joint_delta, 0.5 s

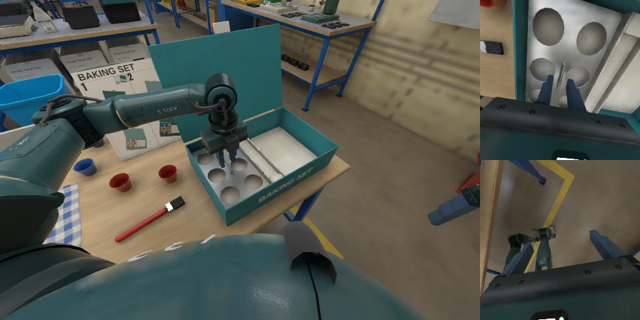R joints 62 81 -46 130 -83 104 -132, 321 -329 204, 1 0 -100, 0 -100 0, 110. L joints 72 41 -75 109 -101 97 -65, 425 153 105, -1 -1 -100, 75 -66 0, 26. Torso joints 374. Base. Head 16 49. Camera 104 22 500, 63 18 -75, 28 -96 0

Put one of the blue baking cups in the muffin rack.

R500500500501500500501500 L527554535546536539594500
